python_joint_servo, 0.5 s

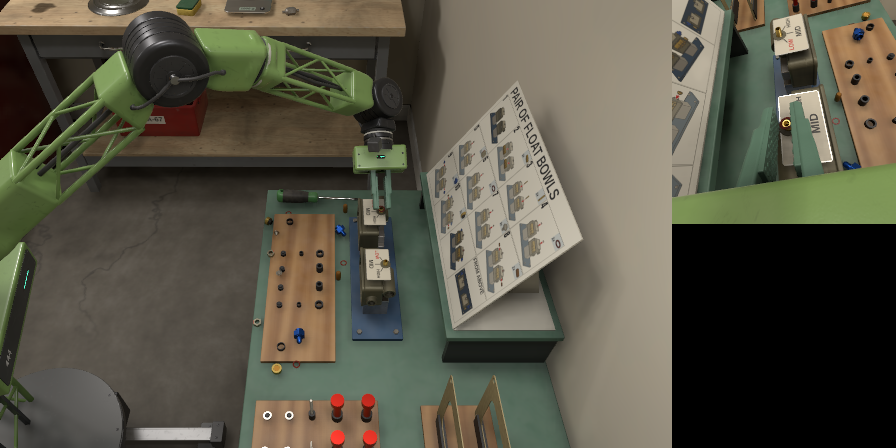R joints -13 52 70 131 -86 126, 998 29 1028, -11 -80 -58, -99 12 2, 15. Torso joints 610. Base. Camera 740 -722 1866, 14 65 -75, 98 -20 1
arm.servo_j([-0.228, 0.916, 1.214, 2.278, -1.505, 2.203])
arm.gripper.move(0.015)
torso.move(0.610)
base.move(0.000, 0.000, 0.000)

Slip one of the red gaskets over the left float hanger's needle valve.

arm.servo_j([-0.228, 0.918, 1.215, 2.278, -1.503, 2.205])
arm.gripper.move(0.013)
